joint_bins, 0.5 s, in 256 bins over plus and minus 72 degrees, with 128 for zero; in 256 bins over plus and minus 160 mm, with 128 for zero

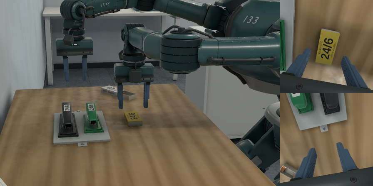R joints 108 27 -113 68 -70 84 -53, 573 -194 115, -1 -1 -100, 100 0 -1, 42. L joints 90 4 -91 88 -90 89 -7, 411 -68 58, 0 0 -100, -100 3 0, 64. Torso joints 247. Base. Camera 613 1060 445, -18 -94 -29, -98 19 1

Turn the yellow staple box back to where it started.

128 128 128 128 128 128 128 98 125 127 125 127 125 125 129 148 128 128 128 128
